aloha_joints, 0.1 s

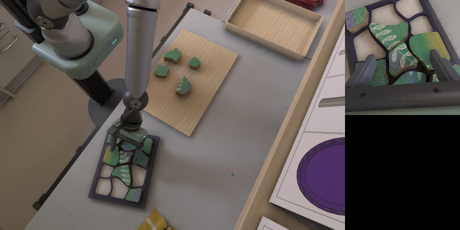R joints -30 54 -51 124 141 -6 120, 459 -246 57, 9 -69 -72, -99 -11 -2, 84. Torso joints 528. Camera 673 -229 758, -20 26 -94, 85 53 -3
[-0.523, 0.951, -0.894, 2.171, 2.460, -0.110, 2.094, 0.77, 0.528]

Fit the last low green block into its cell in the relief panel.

[-0.560, 0.864, -0.900, 2.201, 2.442, -0.169, 2.071, 0.77, 0.528]
